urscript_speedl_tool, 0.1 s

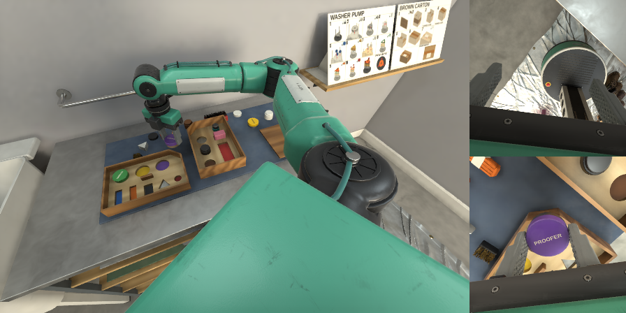R -229 438 450, 1 100 0, 93 0 -38, 50. L -514 220 -57, 0 100 0, 64 0 76, 110. Base. Head -50 50. Camera 565, -1 77 64, 100 1 0

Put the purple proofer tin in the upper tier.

speedl(in_tool([-0.166, -0.093, 0.071, -0.01, 0.01, -0.65]), a=5) # right
rq_move(165) # right
speedl(in_tool([0.000, 0.000, 0.000, 0.00, 0.00, 0.00]), a=5) # left
rq_move(0) # left
set_base([0.000, 0.000, 0.00])
set_head([0.00, 0.00])
